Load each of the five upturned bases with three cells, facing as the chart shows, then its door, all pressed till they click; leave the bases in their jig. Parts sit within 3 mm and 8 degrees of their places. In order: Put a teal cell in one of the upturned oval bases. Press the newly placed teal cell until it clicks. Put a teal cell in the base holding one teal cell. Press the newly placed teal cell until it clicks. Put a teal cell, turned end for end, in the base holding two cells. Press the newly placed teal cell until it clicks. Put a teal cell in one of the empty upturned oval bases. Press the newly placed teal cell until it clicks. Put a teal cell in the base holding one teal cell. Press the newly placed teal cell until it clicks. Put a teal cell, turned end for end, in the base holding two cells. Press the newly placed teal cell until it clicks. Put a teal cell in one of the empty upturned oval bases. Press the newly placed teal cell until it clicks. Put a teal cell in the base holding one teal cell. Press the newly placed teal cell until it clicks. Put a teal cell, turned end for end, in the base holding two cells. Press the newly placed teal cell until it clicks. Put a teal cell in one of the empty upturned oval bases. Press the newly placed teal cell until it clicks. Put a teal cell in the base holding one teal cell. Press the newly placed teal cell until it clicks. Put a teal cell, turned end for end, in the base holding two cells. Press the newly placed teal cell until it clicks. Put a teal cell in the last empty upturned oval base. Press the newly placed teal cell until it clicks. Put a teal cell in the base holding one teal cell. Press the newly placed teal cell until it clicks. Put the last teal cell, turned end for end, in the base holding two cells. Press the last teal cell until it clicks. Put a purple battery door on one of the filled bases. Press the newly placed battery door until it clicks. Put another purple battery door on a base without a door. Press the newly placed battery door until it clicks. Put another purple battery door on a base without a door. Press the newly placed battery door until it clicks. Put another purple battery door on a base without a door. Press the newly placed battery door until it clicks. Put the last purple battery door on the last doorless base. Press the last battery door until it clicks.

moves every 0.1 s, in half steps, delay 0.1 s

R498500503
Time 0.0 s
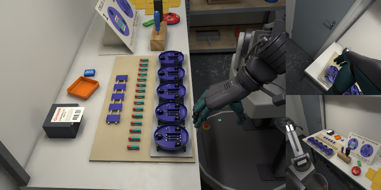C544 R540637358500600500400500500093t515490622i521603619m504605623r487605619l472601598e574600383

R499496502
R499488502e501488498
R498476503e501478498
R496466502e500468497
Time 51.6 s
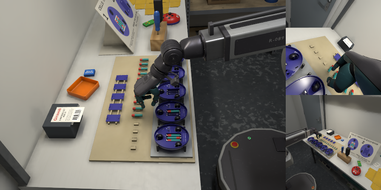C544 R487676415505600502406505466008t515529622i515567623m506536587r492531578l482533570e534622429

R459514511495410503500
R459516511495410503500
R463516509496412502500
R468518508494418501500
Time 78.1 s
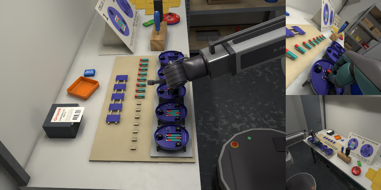C544 R514683443501599511508488599000t515539622i516561622m507533574r492529567l483531559e539631415

R499496504483500502500t500499500i500501500r500500499l500500501
R499496504486500502500t500499500i500501500r501500500l500500501
R499494504487502500500t500497500i499503501
R498490496486506502500t500492500i499506501m500501503r500500503l500500504
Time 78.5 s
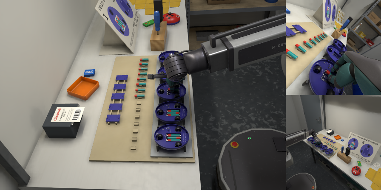C544 R514682443500600501509499600000t515537622i516563622m507533574r492529568l482531560e540628419

R499486489483512502500t500490500i499507501r499501507l500501505
R500490484483514502500i500504500m500500507l500501508
R498496483486512502500i500501500m500500507r499502506
R499500489m500501506r500501503l500501502
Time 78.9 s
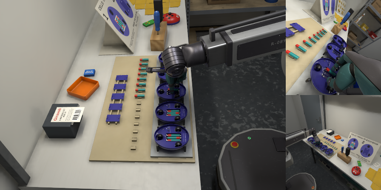C544 R514680439498599489518511598008t515528622i515568623m507533581r491530575l482532567e539624421

R498504499497502500500r500501502l500501502
R499510502m500501503l500500503
R499516502m500501503r500500501l500500503
R499520502m500501502
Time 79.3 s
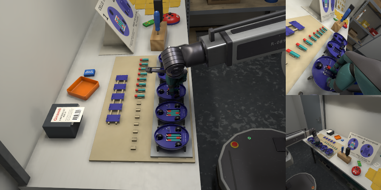C544 R514681439497599488519512597009t515527622i515568623m507534585r491531578l482532570e538625421

R499520502m500502501
R499516502m500501501
R498514499
R498502499i499503500
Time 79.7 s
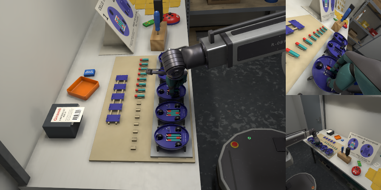C544 R514682439497599489519511598009t515527622i515566623m507536587r491531578l482532570e538626421

R498490499t500498500i499505501
R499482502i499505501
R499480502i500502500
R499488502
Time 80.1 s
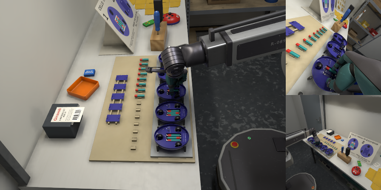C544 R514679439497599488519512597013t515526622i515571623m507536587r491531578l482532570e538623421

Ri500499500
hold
hold
R492492504500482500500t500502500i500497500
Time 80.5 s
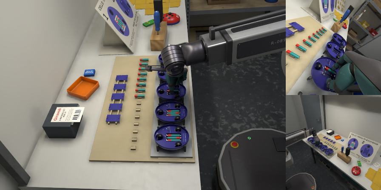C544 R514679439497599488517512598013t515525622i515570623m507536587r491531578l482532570e538623421

R484484508501462498500t501504499i501494499
R474482510503444500500t501508498i501491499m500499497r500499496l501499497
R463484512502428501500t500501500i500499500m499500500r500500499l500500501
R453488511502418501500t500502500i500498500m500500499r500500499l501500500
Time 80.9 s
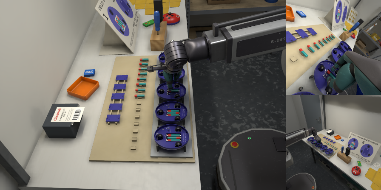C544 R509675440503599489478511597003t515531621i516563622m506535585r492531576l482532568e542620424

R447492512503412502500t499497501i499504500m500501502r500501502l500501502
R445496508503410502500m500501501r500500501
R447498507502410504500
R448500505501410506500i500499500
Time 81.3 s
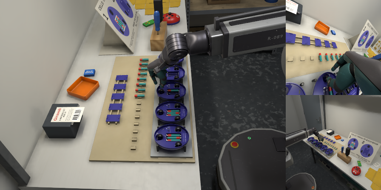C544 R498674442508600495422509562008t515528622i515567622m506537587r492531578l482532570e542619432

R449504503501410506500
R452506503499410504500i500498500
R455506503498410506500i500501500
R459508504496410505500
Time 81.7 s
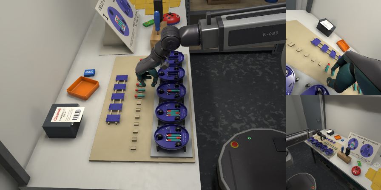C544 R487675443507600501400507499008t515528622i515565622m506537587r492531578l482532570e537621445

R462510503496410505500
R465512503496410505500i500499500
R471514505495410503500
R477516507493410502500
